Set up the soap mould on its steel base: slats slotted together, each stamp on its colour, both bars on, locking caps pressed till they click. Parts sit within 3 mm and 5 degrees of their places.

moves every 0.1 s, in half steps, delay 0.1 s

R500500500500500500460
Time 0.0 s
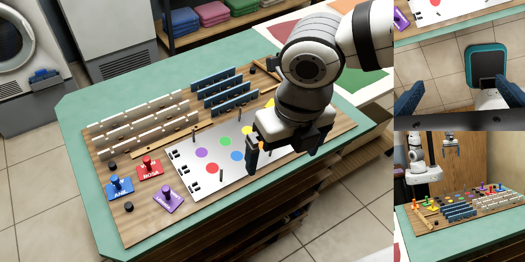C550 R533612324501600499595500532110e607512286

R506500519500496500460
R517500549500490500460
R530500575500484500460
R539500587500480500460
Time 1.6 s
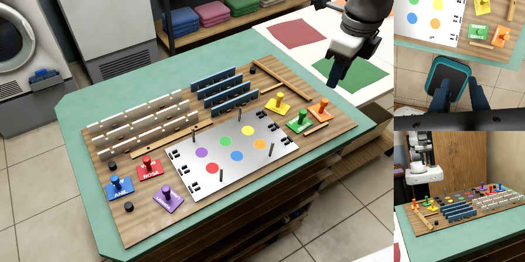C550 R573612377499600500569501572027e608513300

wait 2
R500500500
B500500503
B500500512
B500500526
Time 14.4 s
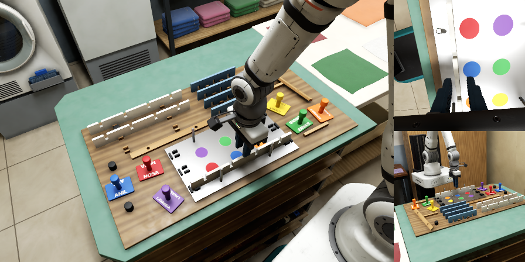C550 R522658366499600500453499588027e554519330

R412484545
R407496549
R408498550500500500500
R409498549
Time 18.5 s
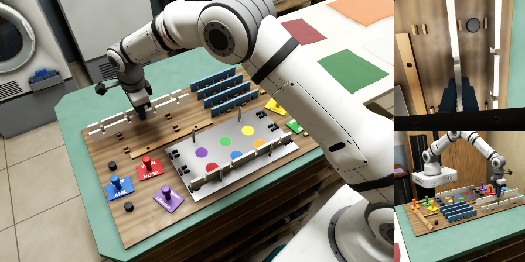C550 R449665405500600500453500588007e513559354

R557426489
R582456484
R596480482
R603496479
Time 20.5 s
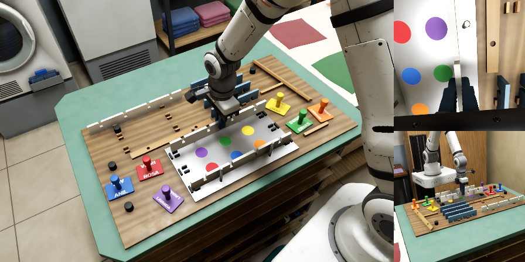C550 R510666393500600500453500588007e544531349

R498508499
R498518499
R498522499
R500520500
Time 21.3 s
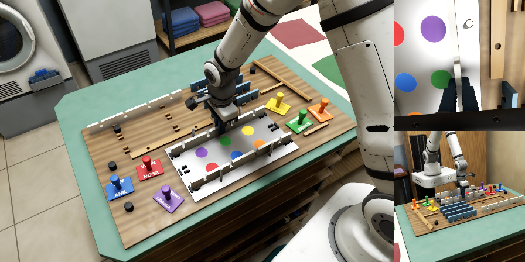C550 R510672393500600500453500588007e541535352

hold
R500502500500500500515
hold
hold
hold
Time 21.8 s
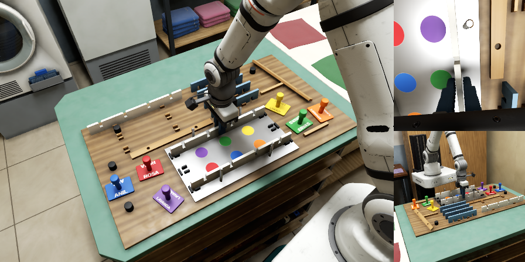C550 R509672393500600500453500588016e541535352

hold
hold
R500480500
R500446500
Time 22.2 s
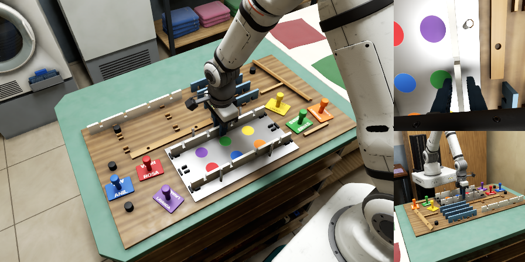C550 R510672393500600500453500588022e541535352

R488422504500500500506
R464416513
R433436526
R410466534
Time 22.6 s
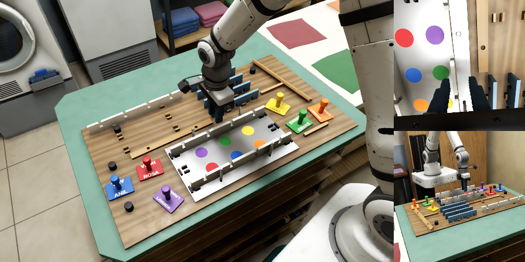C550 R504656395500600500453500588028e545529345

R397488538
R393498540
R393500540
R393500540
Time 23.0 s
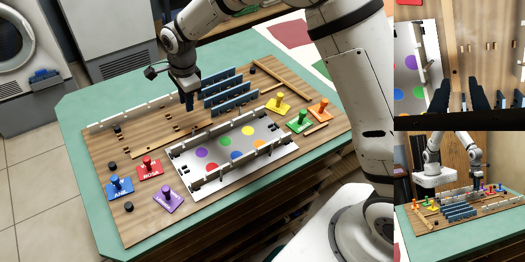C550 R482653403501600500452500588028e535536349

R393500540
R395500538
R395504538
R395510538
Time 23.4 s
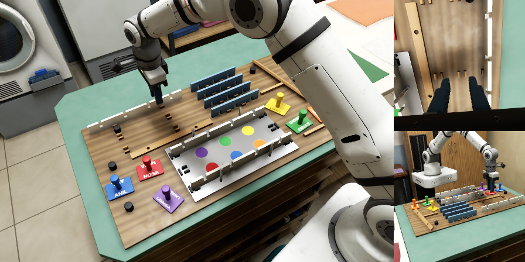C550 R460653411501600500452501588028e522550355

R410526534
R438546525
R466548513
R487534505
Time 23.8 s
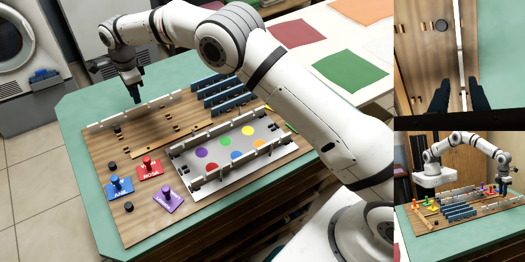C550 R443661418501600499452501588028e511570360

R497518500
hold
hold
hold
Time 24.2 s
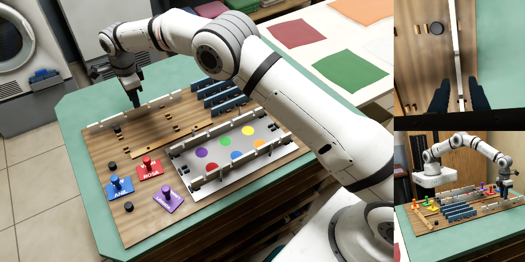C550 R442664418500600500452500588028e509574361

hold
R500522500
R500542497
R500546497
R501534498
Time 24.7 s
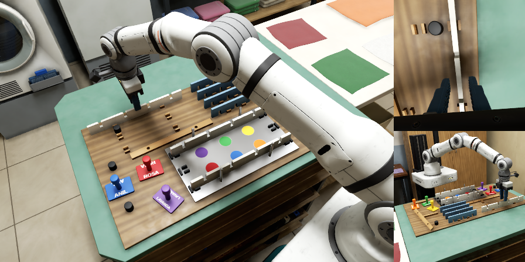C550 R442669418500600500452500588028e509576361

R503522500
R500514500
hold
hold
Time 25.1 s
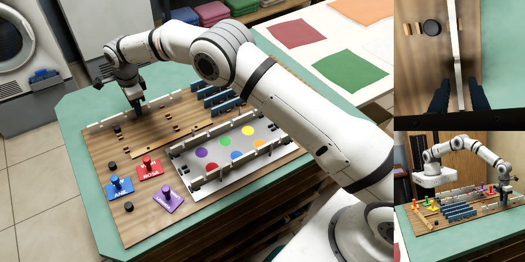C550 R442674418500600500452500588028e508579362

R500498500500500500472
hold
hold
hold
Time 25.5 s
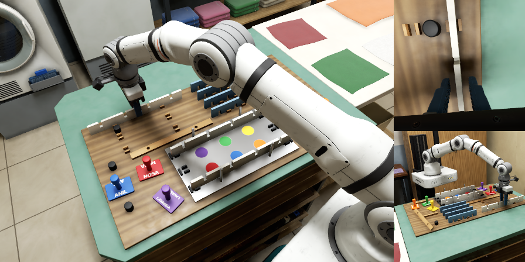C550 R442674418500600500452500588027e508579362

hold
hold
hold
hold
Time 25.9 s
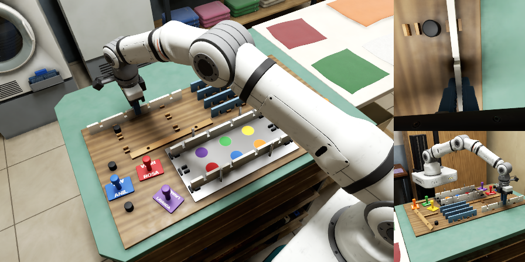C550 R442674418500600500452500588007e508579362

R501496498
R501472498
R501442498
R503412500
R511398495
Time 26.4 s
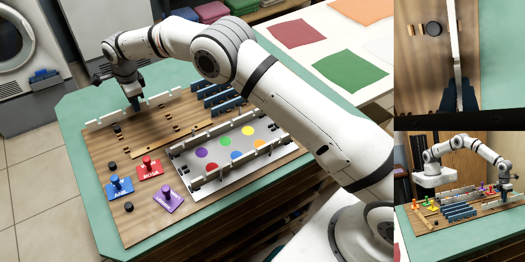C550 R442669418500600500452500588007e509576361

R538410481
R569434465
R590464453
R597486449
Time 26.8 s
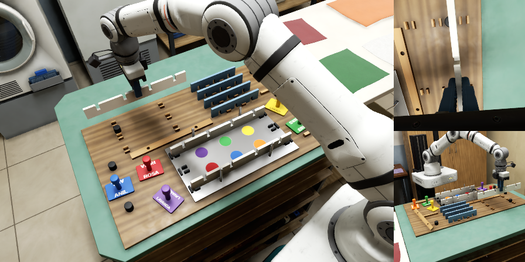C550 R450651414500600500452500588007e516559356

R601498447
R603498448
R603498448
R602500450
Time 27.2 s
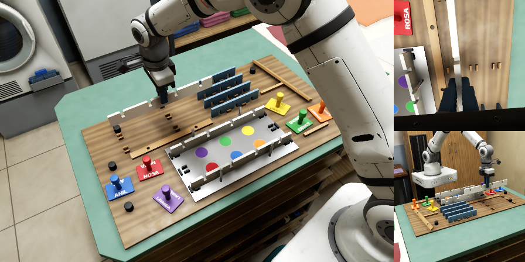C550 R468649404500600500452500588007e529540349

R600500448
R600500448
R601498447
R600502448
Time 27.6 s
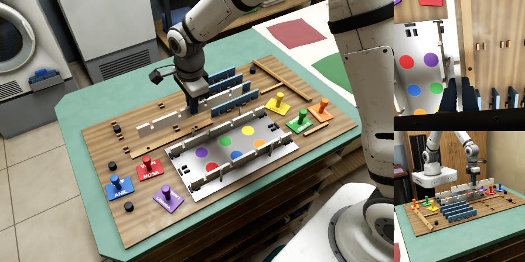C550 R493649392500600500453500588007e542528341

R598514452
R588532455
R559556468
R528572485
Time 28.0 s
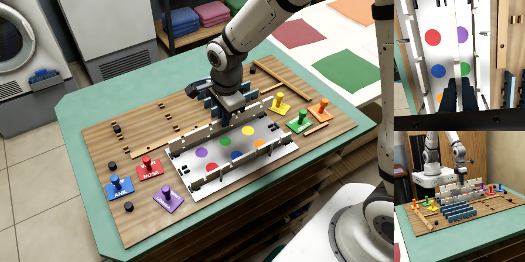C550 R513652381500600500453500588007e552522335

R510562497
R503538500
R501516498
R498508499
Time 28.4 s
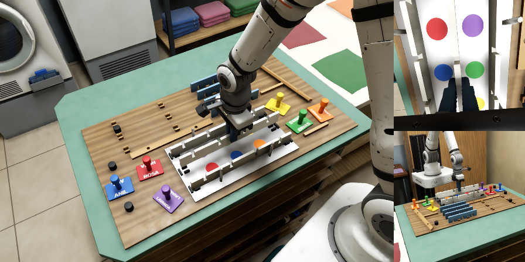C550 R517665379500600500453500588007e548526341

hold
R500500500
hold
hold
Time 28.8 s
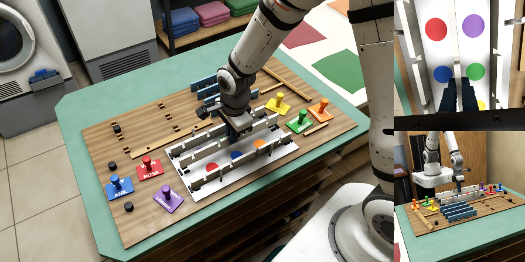C550 R517666379500600500453500588007e547526342

R500506500
R500514500
R500520500
R500520500
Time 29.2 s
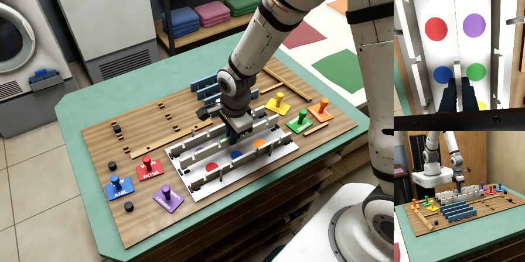C550 R517667379500600500453500588007e546527343

R500518500
R500514500
R500508500
hold
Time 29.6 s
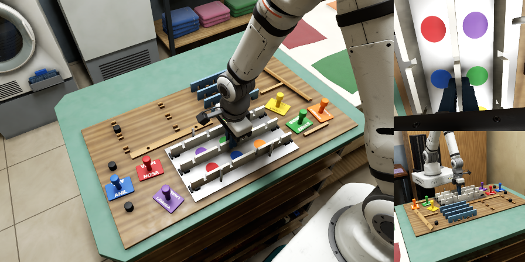C550 R517671379500600500453500588007e544529346

hold
R500502500500500500515
hold
hold
hold
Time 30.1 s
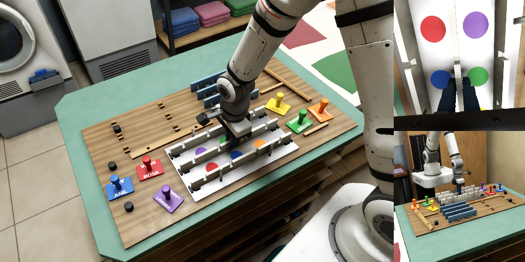C550 R517672379500600500453500588014e544530346

hold
hold
R503482500
R503452500
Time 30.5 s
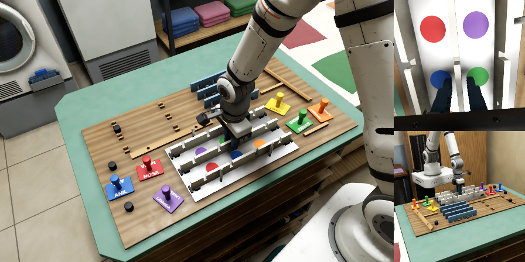C550 R517672379500600500453500588022e544530346

R504428508500500500506
R508418527
R514434554500500500500
R523460578
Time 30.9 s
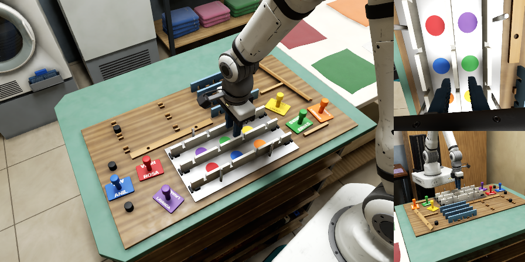C550 R518657383500600500452500588028e551523339

R527484593
R530496600
R529498601
R528500598
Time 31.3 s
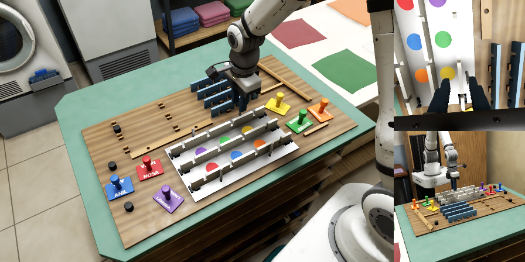C550 R524653403500600499452500588028e555525345

R530506597
R528518596
R522532579
R514544549
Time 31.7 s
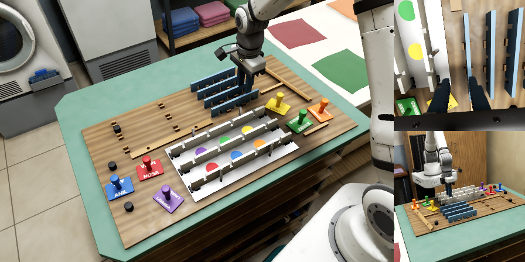C550 R530656423500600499452500588028e556533358

R507542522
R503530507
R500516500
hold
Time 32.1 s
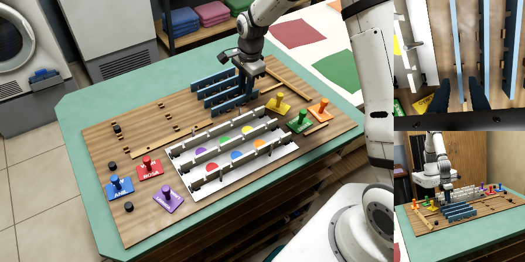C550 R532664428500600500452500588028e556539365

hold
hold
R498522499
R497542500
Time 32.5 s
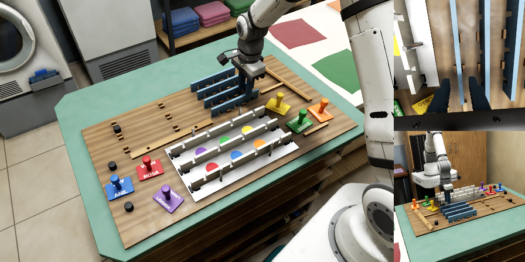C550 R531664428500600500452500588028e556539366

R497546500
R499534502
R500522500
R500512500500500500472
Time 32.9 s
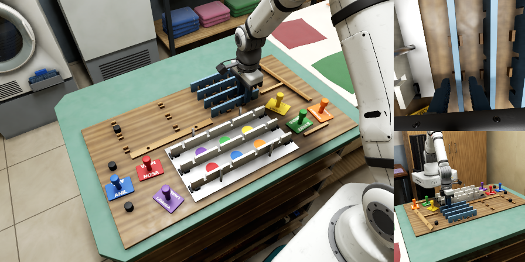C550 R531673428500600500452500588028e554544370

R501506498
hold
hold
hold
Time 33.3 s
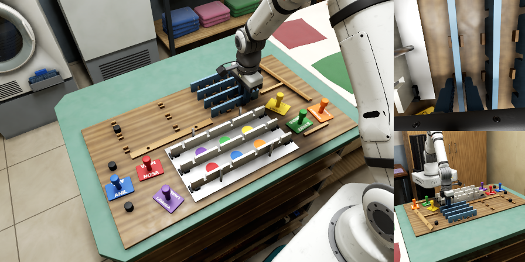C550 R531674428500600500452500588011e553545370

hold
R500494500
R500474500
R500448500
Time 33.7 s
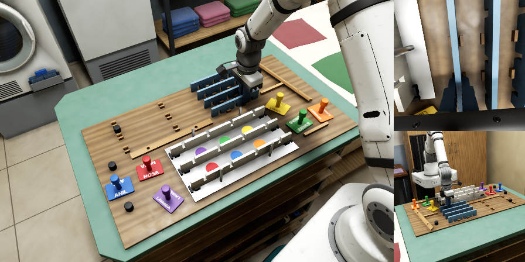C550 R531673428500600500452500588007e554544370

R501422498
R502408497500502500500
R505418486500510500500
R511440474500522500500
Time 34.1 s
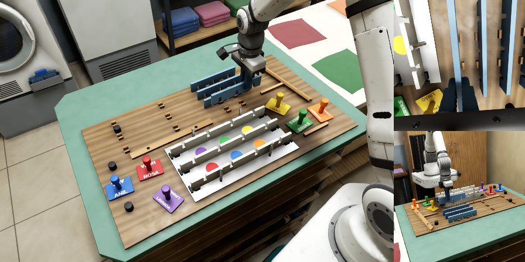C550 R531657427500600500454500589007e556537363

R517462463500538500500
R521476453500552500500
R523488447498562499500
R523494443497564500500
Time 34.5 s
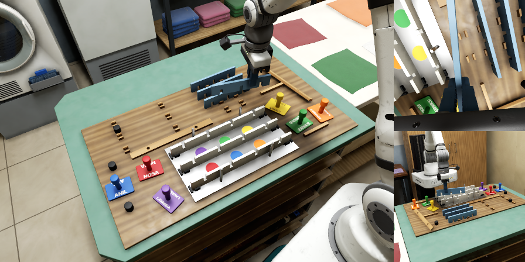C550 R535649419500600501484499599007e560529354

R524498441499566502500
R526498440500566500500
R526498440500566500500
R524500441499566502500
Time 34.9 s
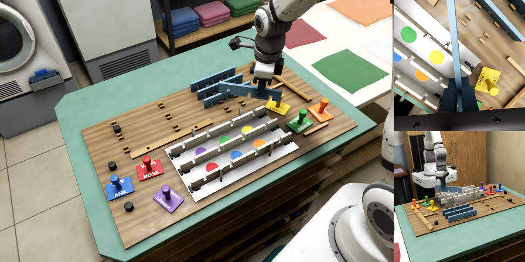C550 R540649406500600500532500595007e563523346

R524504441499568502500
R524506441500566500500
R523510447500560500500
R520518455499554502500
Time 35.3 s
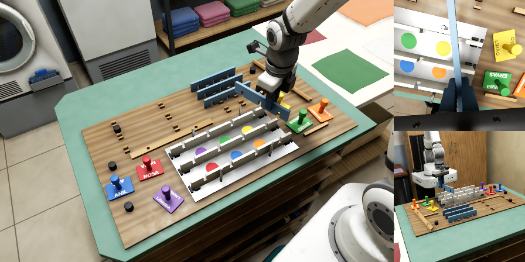C550 R545650393500600501573499568007e566519338

R514528466497538500500
R510534475498522499500
R505532486
R502524494
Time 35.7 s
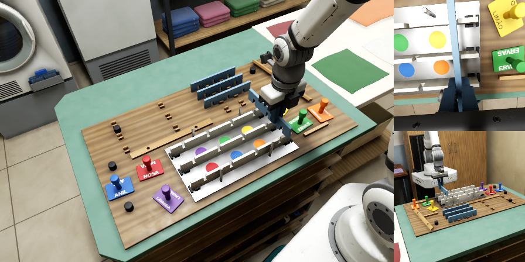C550 R548656387501600500588500548007e567519337

R501514498
R500506500
R500502500
hold
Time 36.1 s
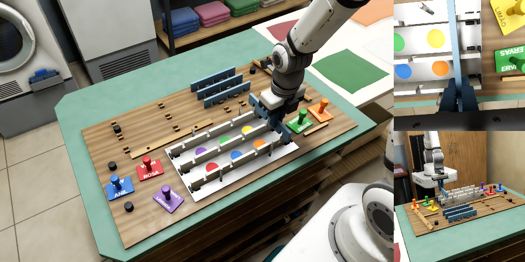C550 R548659386501600500588500548007e566520340

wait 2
R499506502502502501500
R499512502
R499518502500500500500
R500520500
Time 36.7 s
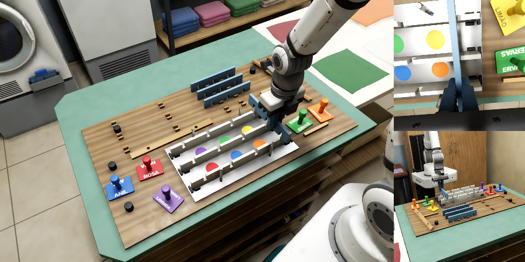C550 R548660386500600500588500547007e565521341

R500530500
R500538500
R500542500
R500538500
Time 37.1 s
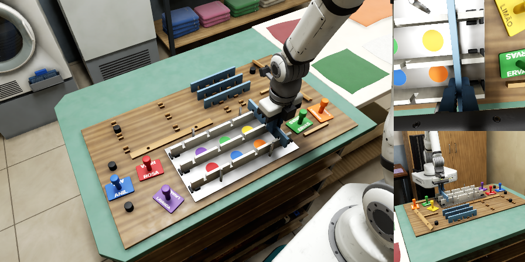C550 R548667387500600500588500548007e563524347

R500524500
hold
hold
R500502500500500500515
